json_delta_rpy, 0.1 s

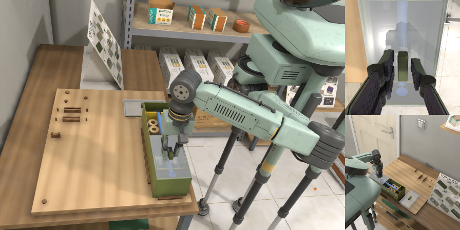R 520 177 135, 0 0 -100, -100 0 0, 24. Base. Camera 730 754 779, -24 -74 -63, -97 18 16

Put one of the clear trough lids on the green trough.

{"arm": {"position": {"x": 0.0, "y": 0.0, "z": 12.0}}}
